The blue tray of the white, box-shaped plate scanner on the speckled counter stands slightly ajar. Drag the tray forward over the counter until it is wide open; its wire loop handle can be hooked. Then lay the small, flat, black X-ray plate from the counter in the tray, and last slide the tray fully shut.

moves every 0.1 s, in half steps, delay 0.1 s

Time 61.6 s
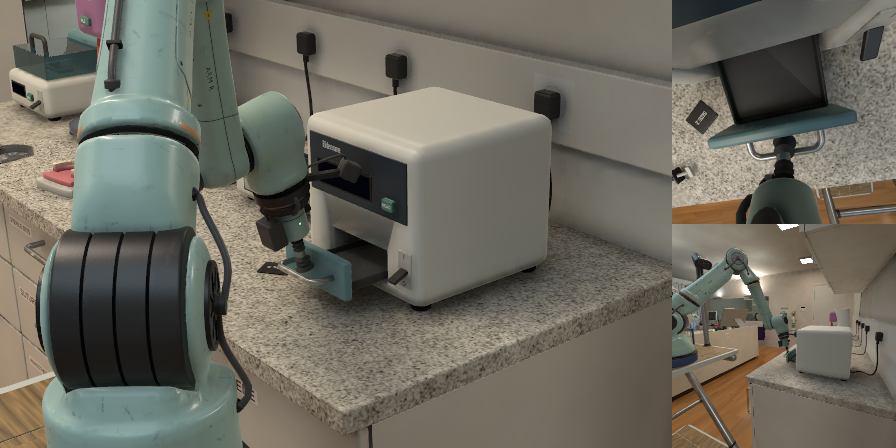C520 R483637578520597516561500421040e456511517

R456500464
R461500469
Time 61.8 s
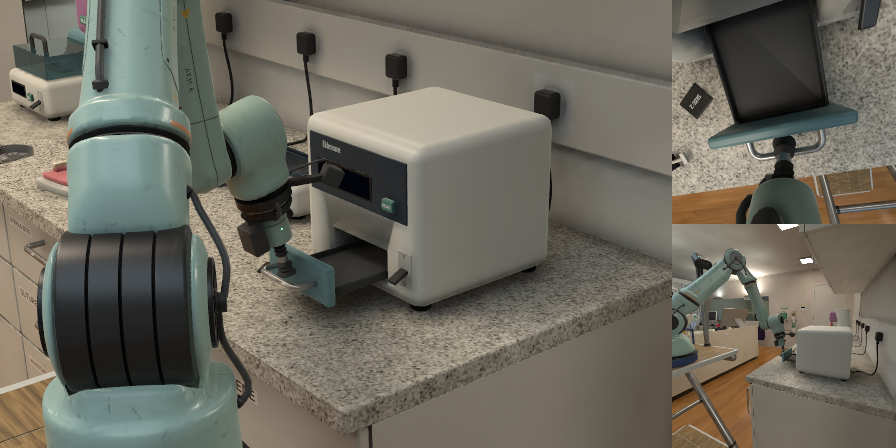C520 R478637574520597516561501421040e451510515

R471500477
R480498483
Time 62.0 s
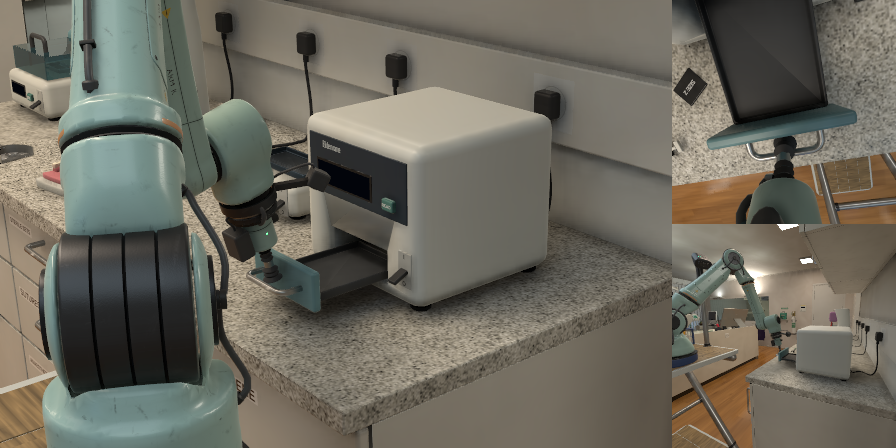C520 R474637572520597516561501421040e447509514

R490498490
hold
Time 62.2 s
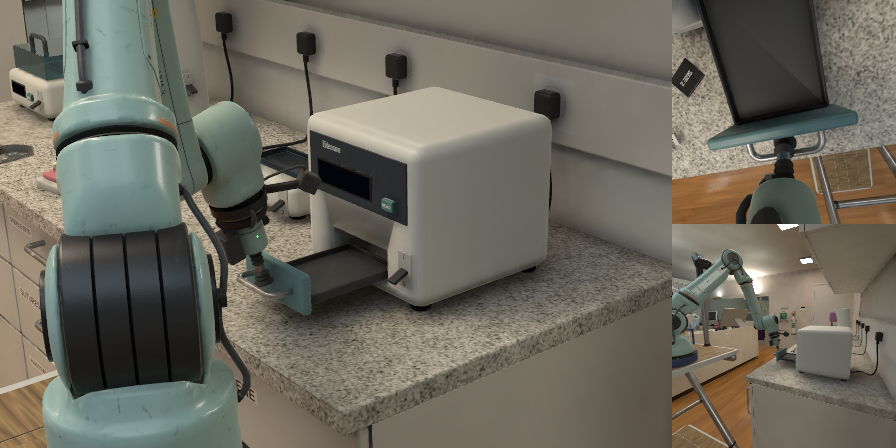C520 R473637570520597516561500421040e446509513

hold
R498484498500502500500
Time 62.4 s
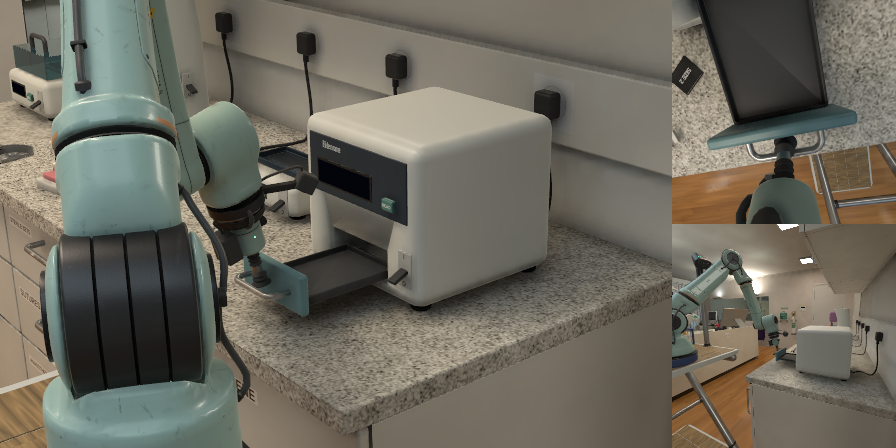C520 R473636570520597516561500421040e446509513

R496468499
R491454506498500500500
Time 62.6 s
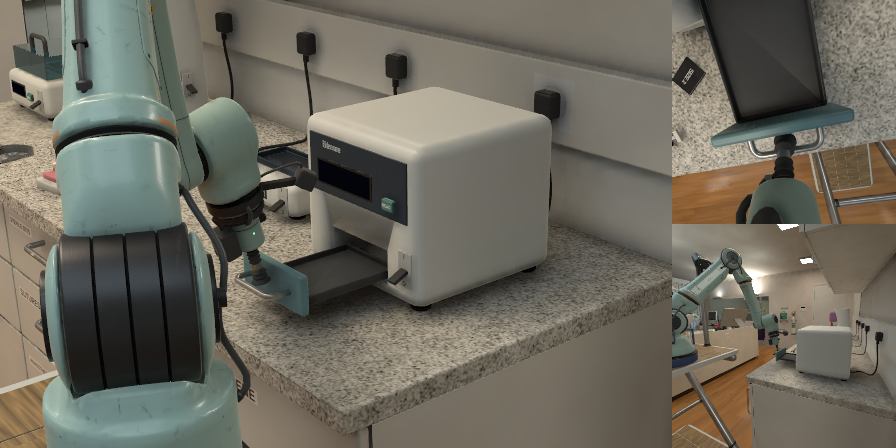C520 R472632570520597516560500420040e448507511

R485446519
R485460540495500505500
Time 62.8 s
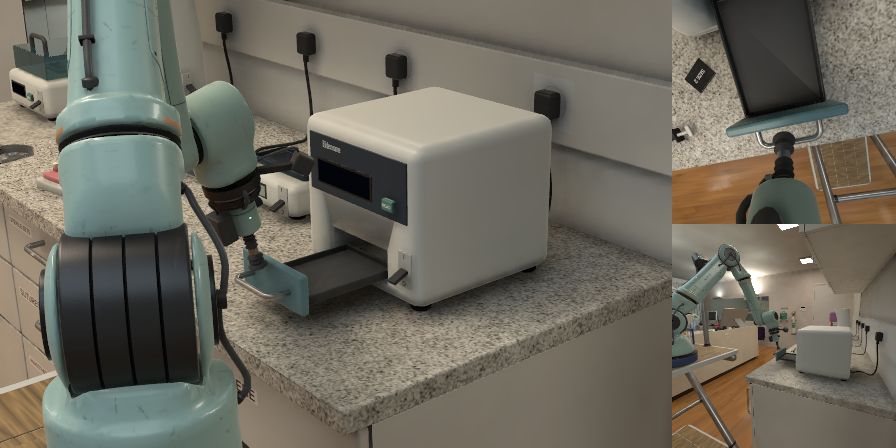C520 R471628572520597515561500420040e451504508

R485478562492500510500
R489492582490502512500
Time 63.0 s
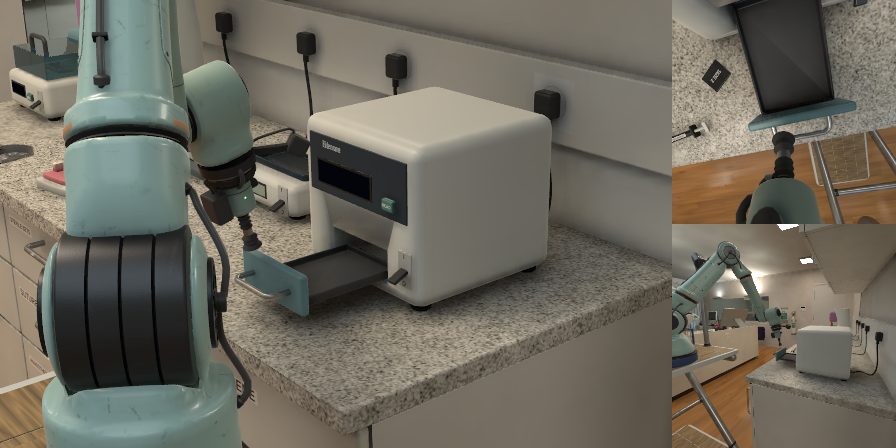C520 R469626579517598512561499420040e457505511

R492500593490500514500e562554555
R502514595490500512500
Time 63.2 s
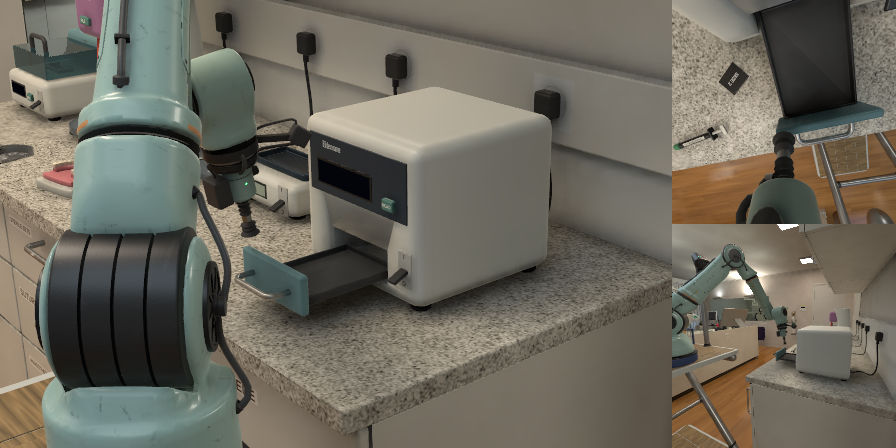C520 R468626590512599508560499420040e463511517

R512524591490500510500
R517528578491500508500
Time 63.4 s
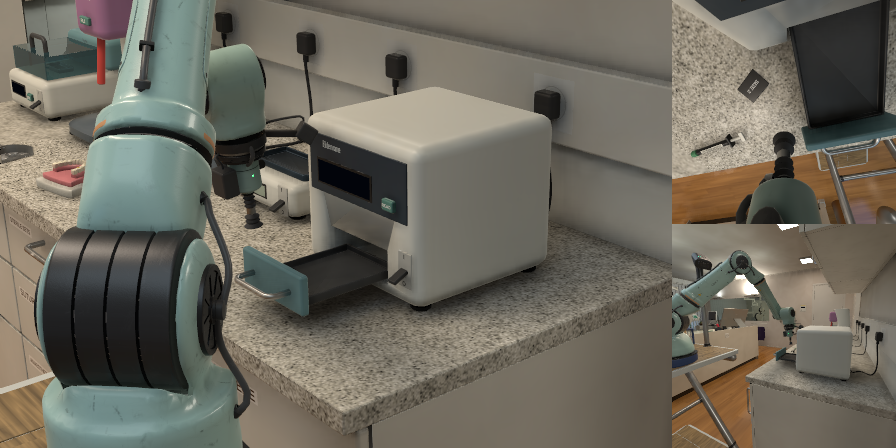C520 R470629602507600503560498420040e468520524

R520528561495500505500
R516520542
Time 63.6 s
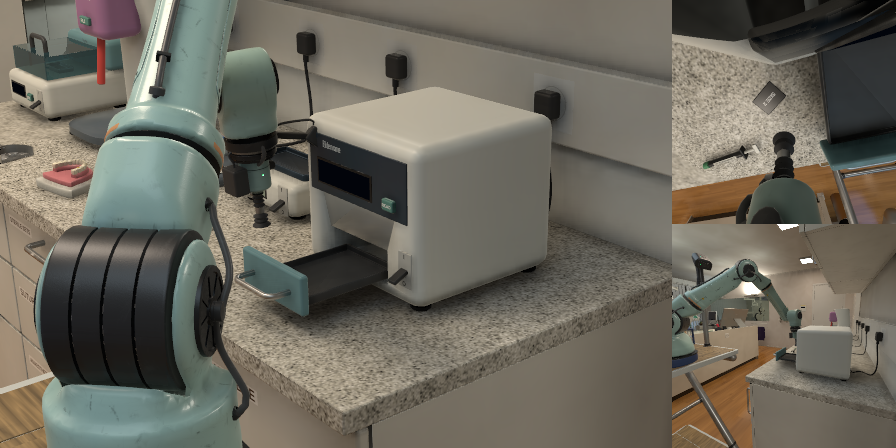C520 R472633609506600501560497420040e471527529

R509512525498500500500
R504504511
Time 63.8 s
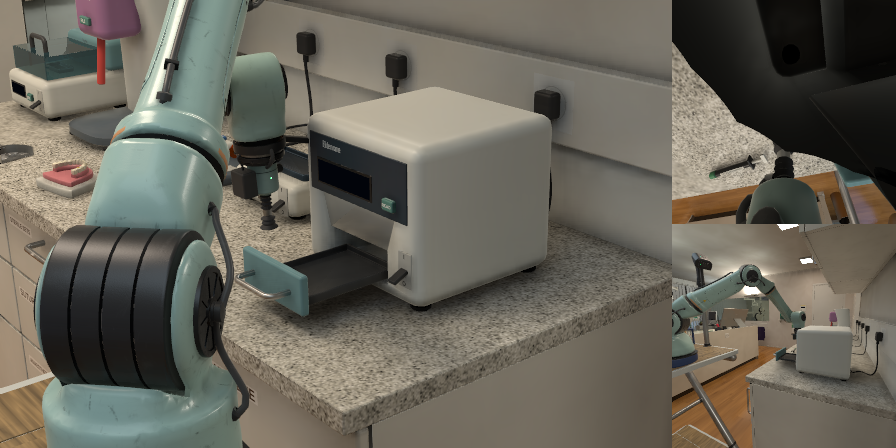C520 R473633610506600500560497420040e472531532

hold
hold
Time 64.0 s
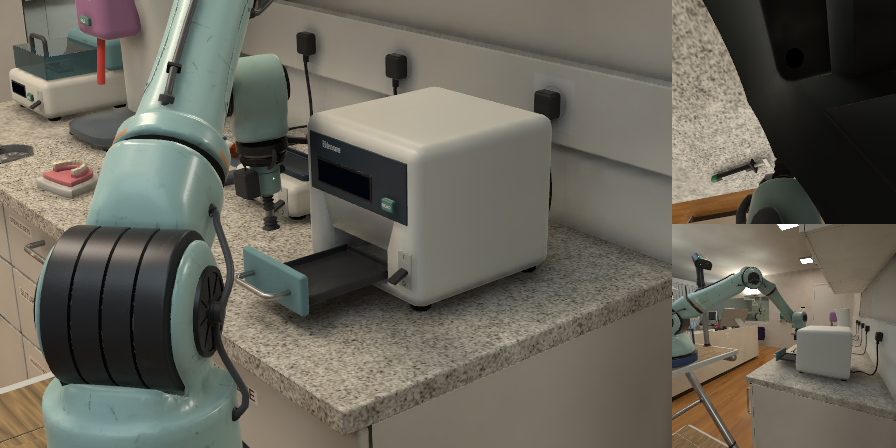C520 R473634611506600500560497420040e472532532

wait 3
R498496498
hold
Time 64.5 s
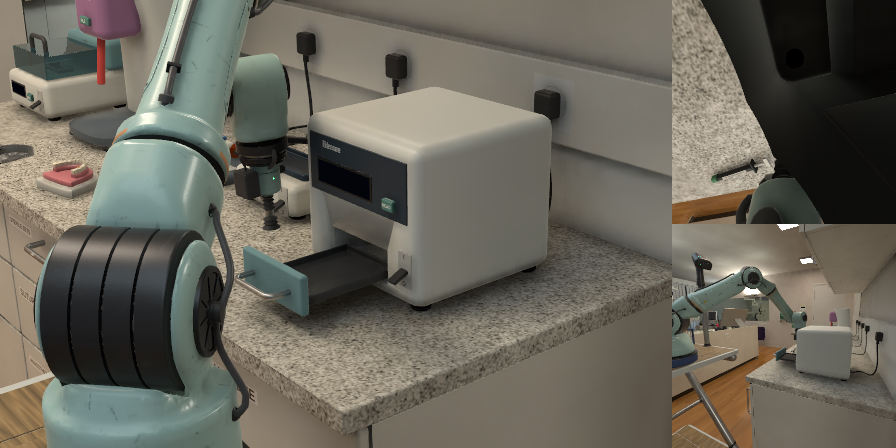C520 R473634611506600500560497420040e472531532

R498496498
hold
hold
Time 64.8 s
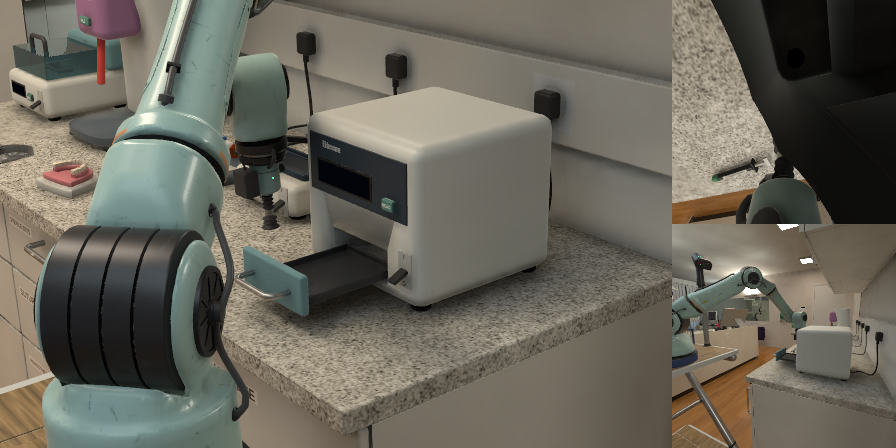C520 R473634611506600500560497420040e472532532

R500510498500500500460
R502524500
R502542500502500502500
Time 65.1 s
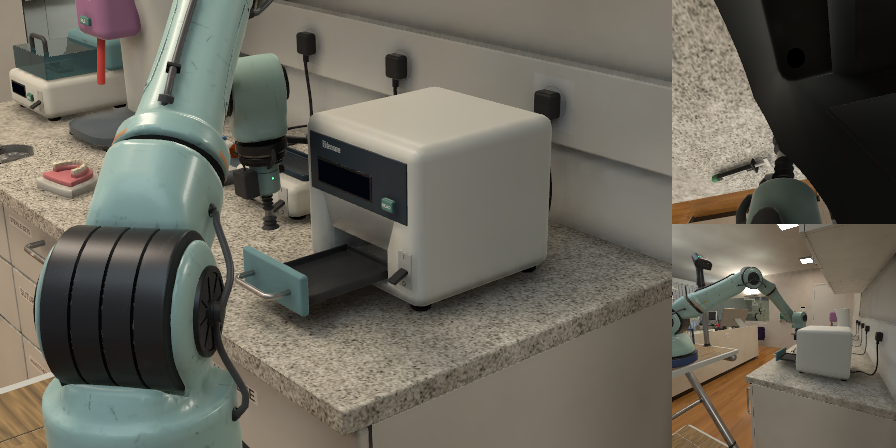C520 R473636611506600500560497420040e472533533

R504554499
R504550499
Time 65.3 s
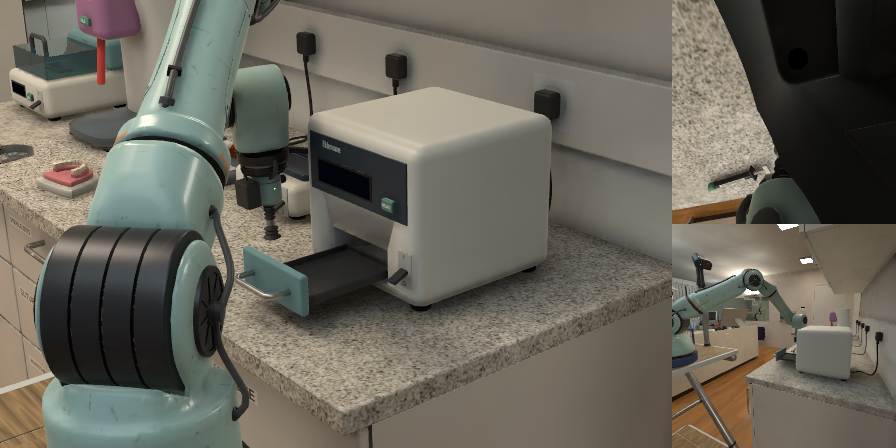C520 R474643612505600501560498420000e472536535

R502538500
R498524500
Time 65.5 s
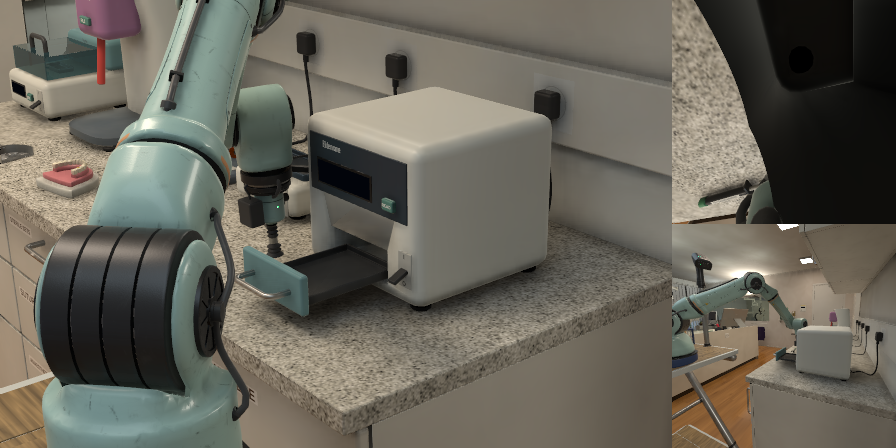C520 R474647612505600501560498420000e472539536

R498518498
hold
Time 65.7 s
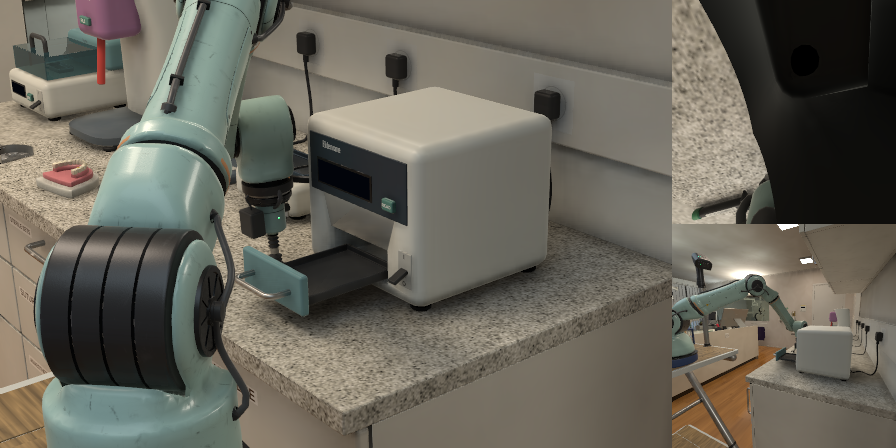C520 R474649612505600501560498420000e472541537

R499502496
hold
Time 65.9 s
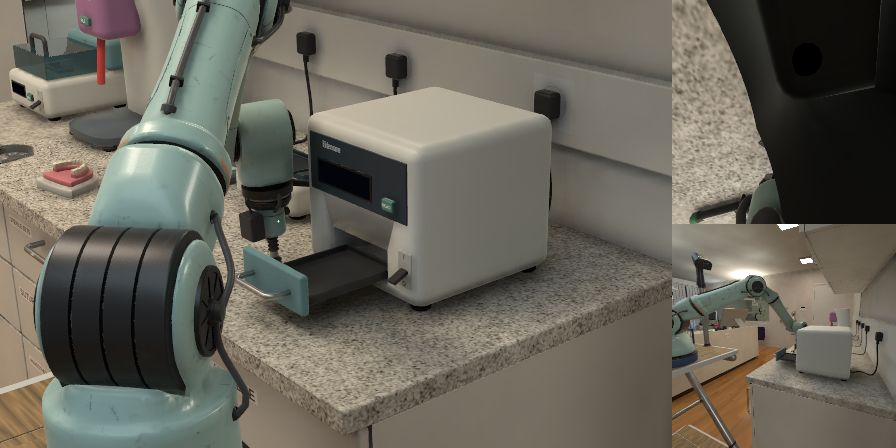C520 R474649612505600501560498420000e472541537

hold
R499488496
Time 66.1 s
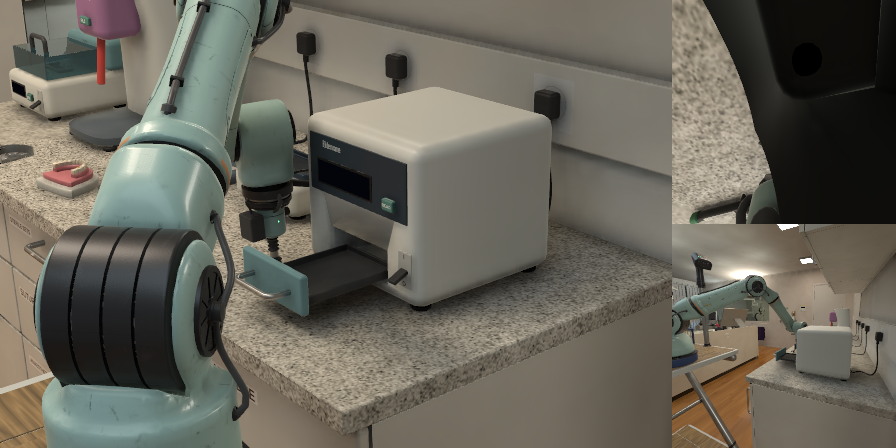C520 R474650612505600501560498420000e472541537

R499472496
R497450496
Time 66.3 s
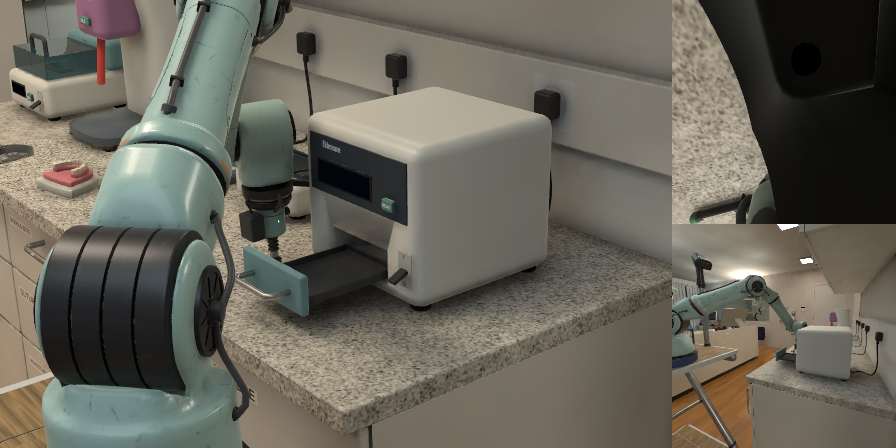C520 R474648612505600501560498420000e472539536

R495434495e506462478
R491430494
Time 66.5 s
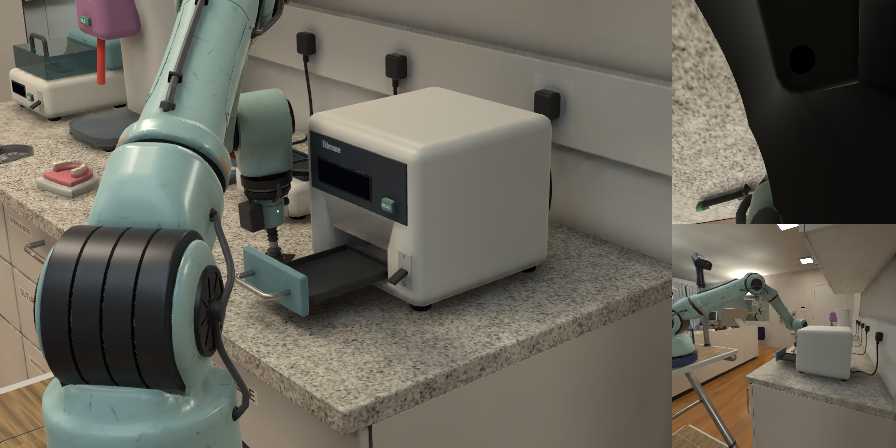C520 R474642612505600501560498420000e472535534

R490438492
R492454491
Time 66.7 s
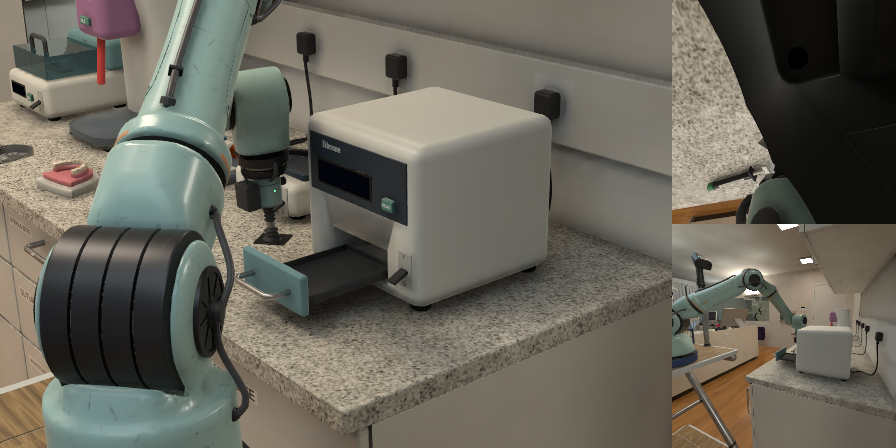C520 R472633611505600501560498420000e472531531

R495470493
R497486496
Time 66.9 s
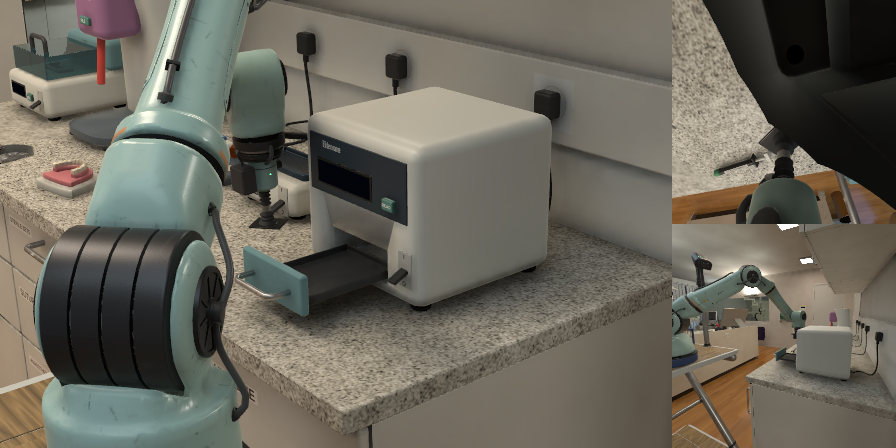C520 R472631610505600501560498420000e472529530

hold
hold
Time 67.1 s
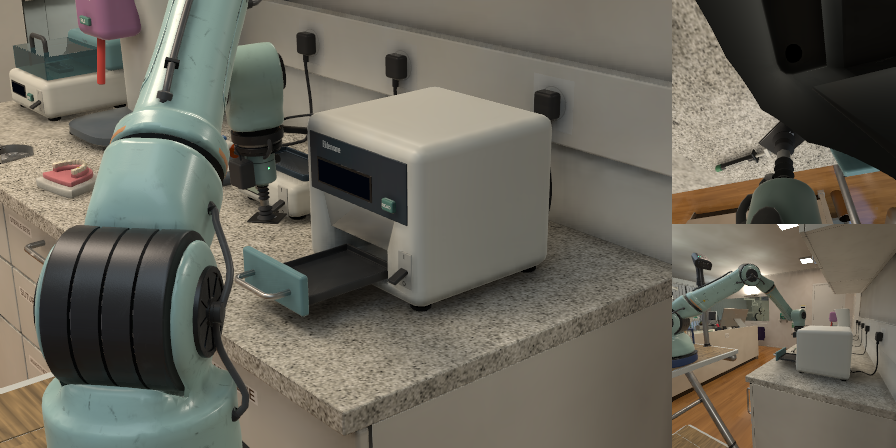C520 R472630610505600501560498420000e472528530

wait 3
R500498498
hold
hold
R493498487499500504500
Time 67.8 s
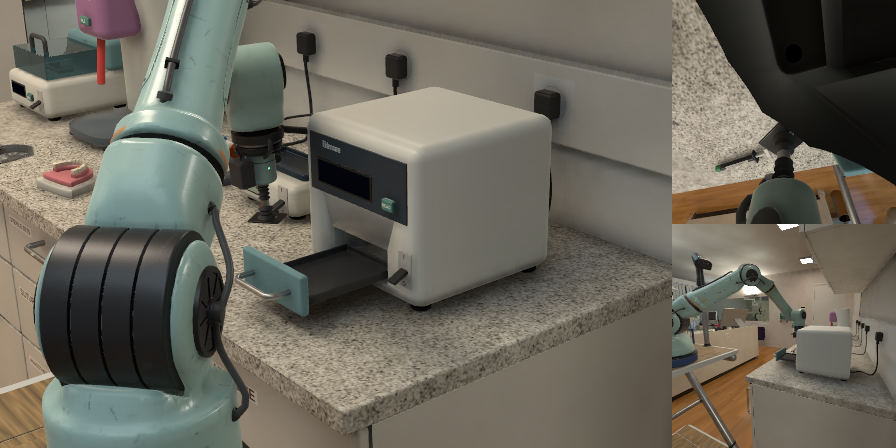C520 R472630610505600501560498420000e472529530

R489498474498498509500
R501498461
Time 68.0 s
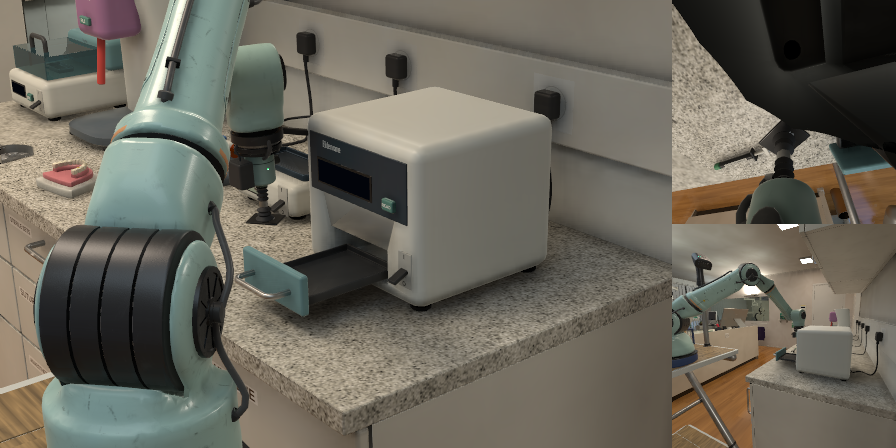C520 R471630607501600500561499421000e473527529

R519500451499500504500
R539500439
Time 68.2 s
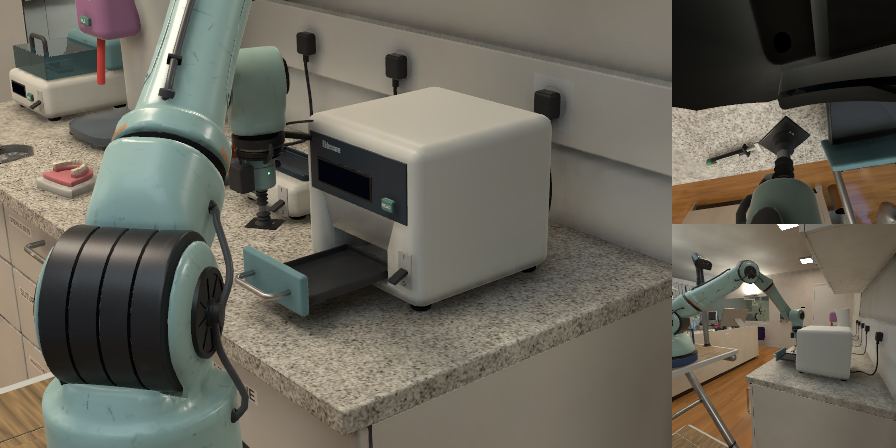C520 R474630601500600500561500421000e475524526

R551502429
R551502427
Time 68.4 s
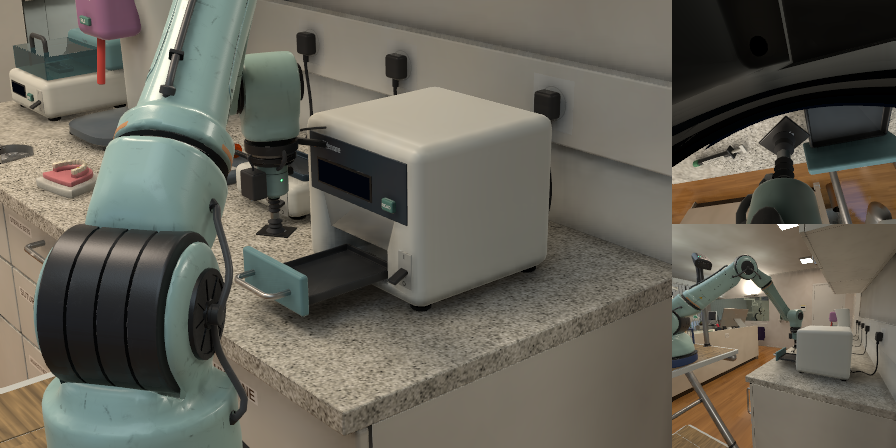C520 R479631595500600500561500421000e478520523

R548502432
R540508445e524480475
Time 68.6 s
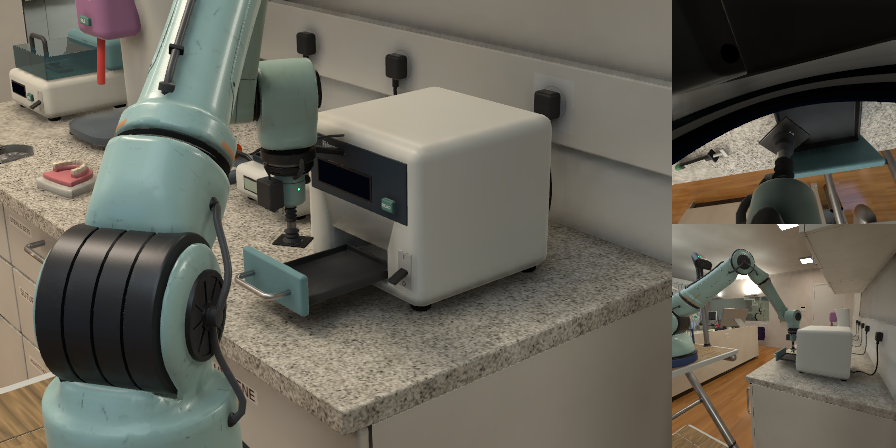C520 R485631586500600500561500421000e480516519

R529516460e520492486
R516528477e511506502
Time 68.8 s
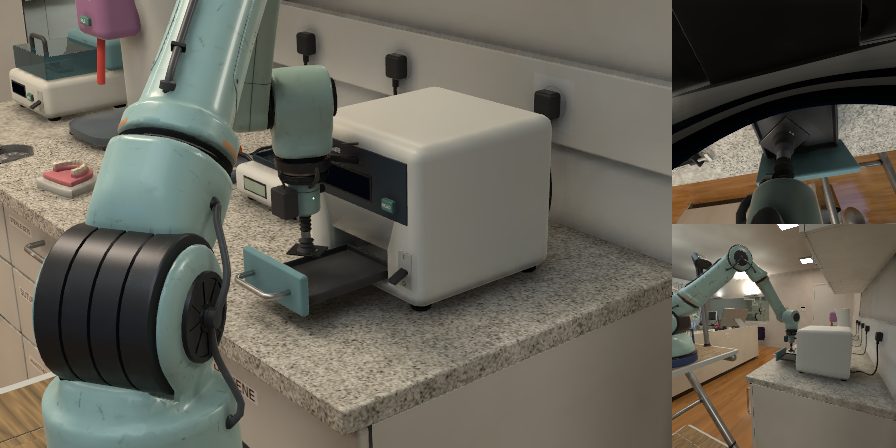C520 R487633583500600500561500421000e482515518

R506536491
R500532498
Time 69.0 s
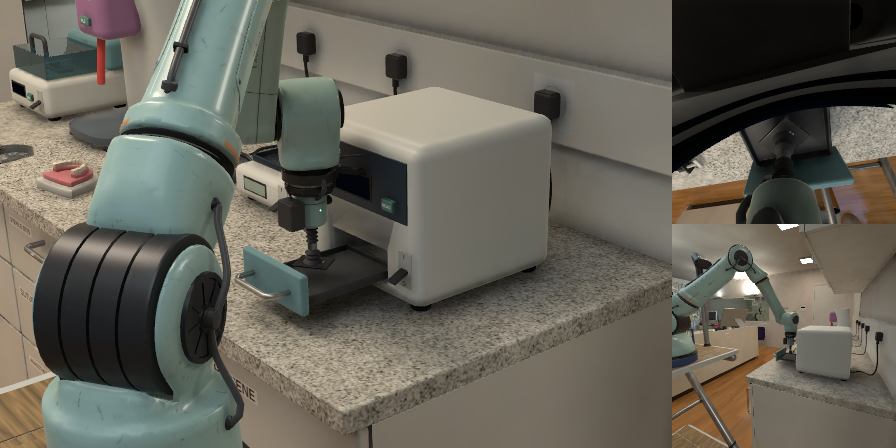C520 R488637582500600499561500421000e483517519

R500522498502500500530
hold
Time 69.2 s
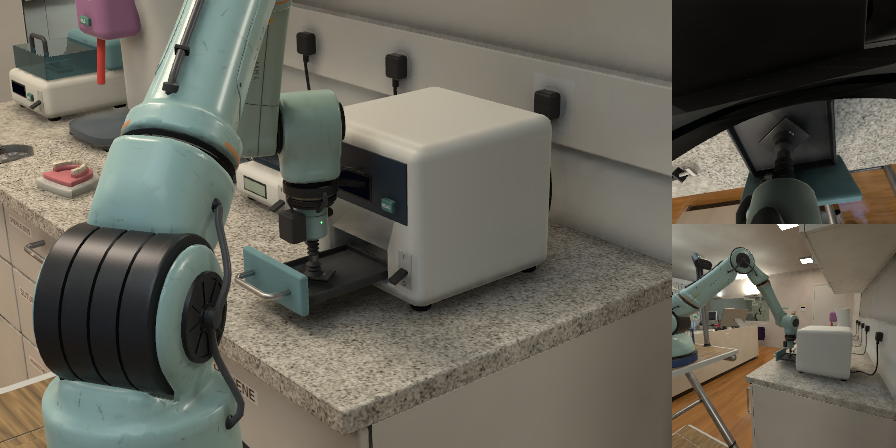C520 R489640582500600500561500421000e483519520

R498500498
hold
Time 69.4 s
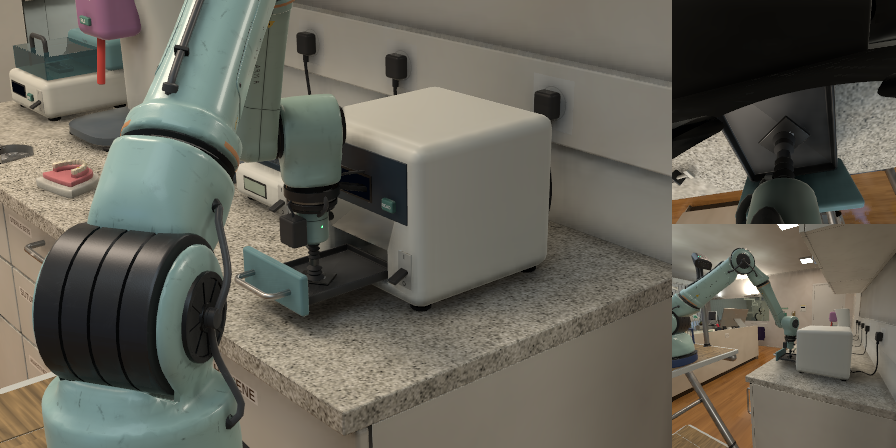C520 R489640582500600500561500421040e483519520

hold
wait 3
R500488498
